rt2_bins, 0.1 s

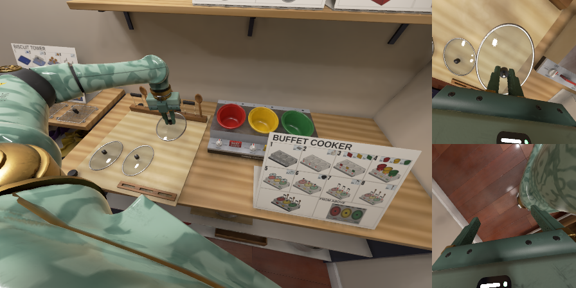R 83 -322 559, -25 0 -97, -1 100 0, 110. L 428 449 1030, 0 0 -100, 54 -84 0, 17. Base. Head 30 50. Camera 103 42 1461, 56 32 -77, 50 -87 0

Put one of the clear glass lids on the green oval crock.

0 128 128 128 128 128 128 0 128 128 128 128 128 128 255 133 120 122 128 128
